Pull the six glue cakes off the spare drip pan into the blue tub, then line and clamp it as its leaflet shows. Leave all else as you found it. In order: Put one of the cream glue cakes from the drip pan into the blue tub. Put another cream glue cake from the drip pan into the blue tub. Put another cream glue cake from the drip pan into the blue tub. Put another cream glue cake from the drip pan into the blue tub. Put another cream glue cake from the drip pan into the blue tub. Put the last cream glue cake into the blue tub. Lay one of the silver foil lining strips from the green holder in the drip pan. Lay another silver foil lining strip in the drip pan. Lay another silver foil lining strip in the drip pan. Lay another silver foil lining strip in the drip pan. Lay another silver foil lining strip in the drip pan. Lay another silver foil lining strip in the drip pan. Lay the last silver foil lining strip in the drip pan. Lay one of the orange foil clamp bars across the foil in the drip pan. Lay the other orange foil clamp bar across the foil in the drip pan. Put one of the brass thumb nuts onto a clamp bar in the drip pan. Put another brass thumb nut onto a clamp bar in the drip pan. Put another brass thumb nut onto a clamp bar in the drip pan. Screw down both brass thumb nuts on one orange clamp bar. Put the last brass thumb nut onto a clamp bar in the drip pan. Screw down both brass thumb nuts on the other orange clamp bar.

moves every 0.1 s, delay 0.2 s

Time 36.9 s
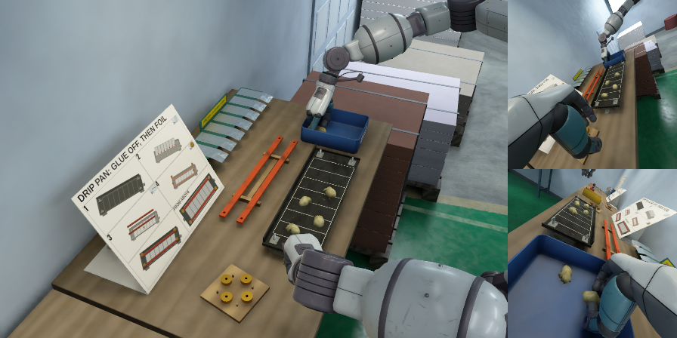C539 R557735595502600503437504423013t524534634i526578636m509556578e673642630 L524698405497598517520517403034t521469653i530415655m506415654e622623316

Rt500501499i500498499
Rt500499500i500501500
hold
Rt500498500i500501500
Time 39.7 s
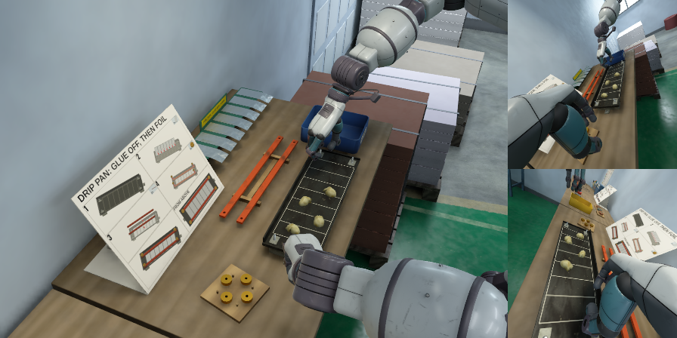C539 R552717535504600502423504436019t524530633i525586635m509555593e652619619 L524698405497599517520517403034t521469653i530415655m506415654e621624316

R497502450499504501500e472497475
R499502469e483501485
R500500490500501500500e495502496
hold
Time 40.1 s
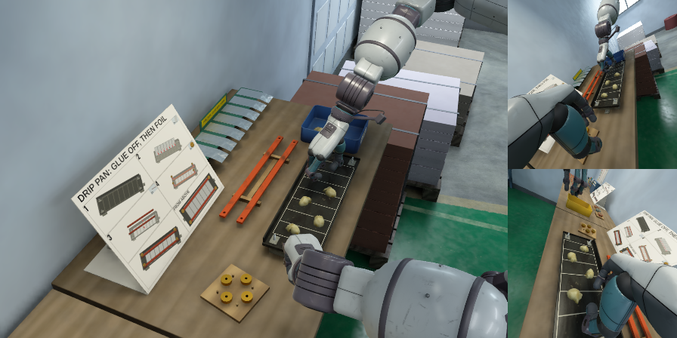C539 R551718513503600502419504441019t524530633i525586635m509555593e639616608 L524698405497599517520517403034t521469653i530415655m506415654e622624316

hold
hold
hold
hold
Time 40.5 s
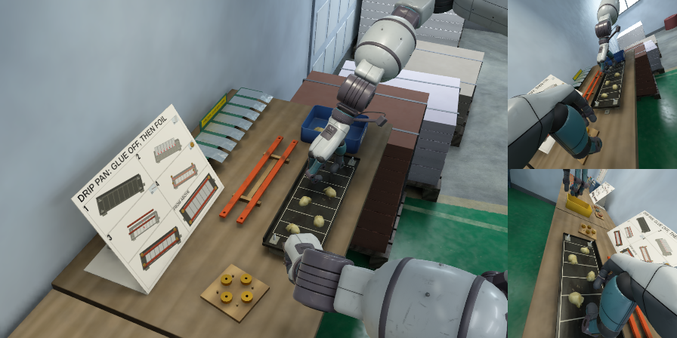C539 R551717512503600502419504442019t524530633i525586635m509555593e637616606 L524698406497599517520517403034t521469653i530415655m506415654e622623316

R505511492
R511522486
R510527489
R503523496e496515498
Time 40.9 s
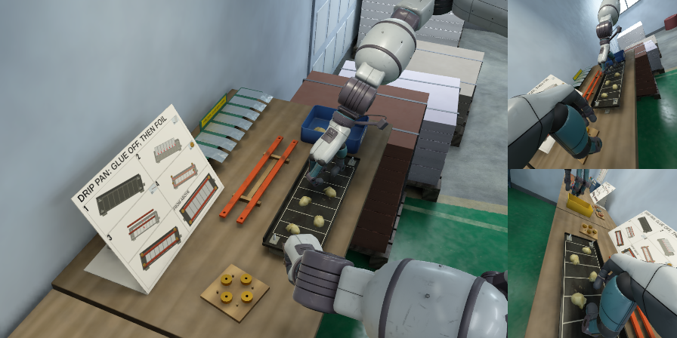C539 R552720510503600502419504442019t524530633i525586635m509555593e637617606 L524698405497598517520517403034t521469653i530415655m506415654e622623316

R500518499e497510498
R500512500e499507500
Re500504500
Ri499501502
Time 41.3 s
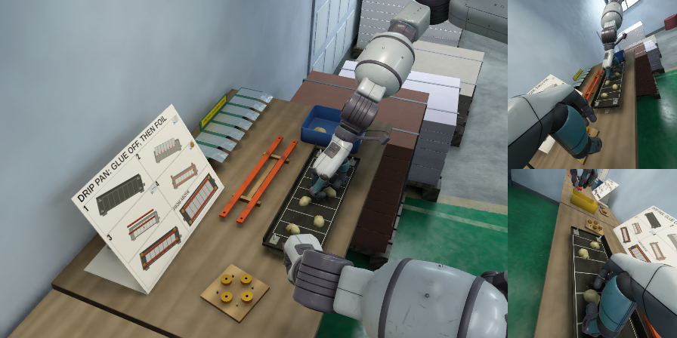C539 R554729508503600502419504442019t524530633i526585634m509555593e635624605 L524698405497598517520517403034t521469653i530415655m506415654e622623316

Rt500504500i500498502
R501504500t500505500i500497502
Ri500497501
Rt500501500i500496501
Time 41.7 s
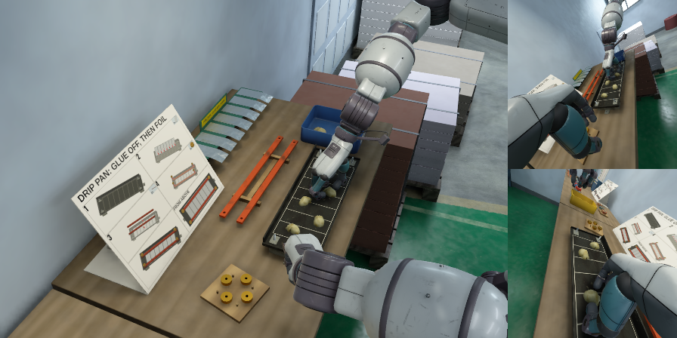C539 R553729508503600502419503442017t524532633i526584634m509555593e635625605 L524698405497598517520517403034t521469653i530415655m506415654e622624316

Rt500498500
Ri500497502
Ri500497502
Ri500496501
Ri500496501
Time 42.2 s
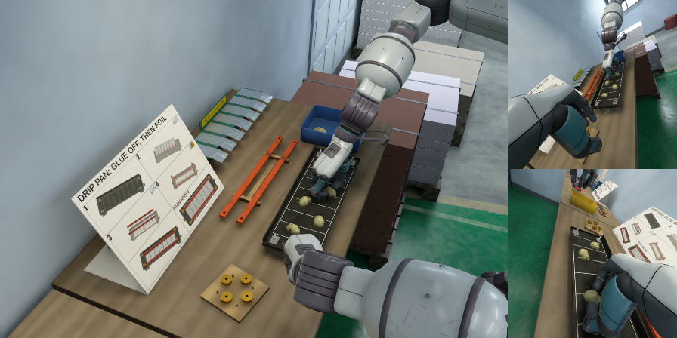C539 R553729508503600502419503442015t524532634i526579634m509555593e635625605 L524698405497598517520517403034t521469653i530415655m506415654e622624316

Ri500496501
Ri500496501
Ri500499501
Rt501505499i501497499m500500499
Rt501512496i501491496m500500496
Rt502518493i503485492
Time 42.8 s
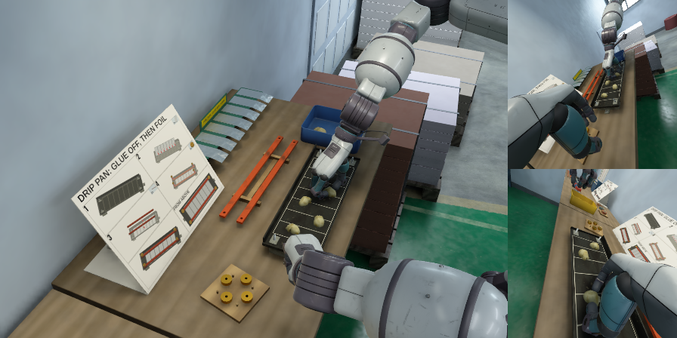C539 R553729508503600502419503442013t524531634i527575635m509555593e635625605 L524698405497598517520517403034t521469653i530415655m506415654e622624316

Rt502518492i503483491m500500496
Rt502519491i504481490m500500496
Ri504481491m500500496
Rm500500496
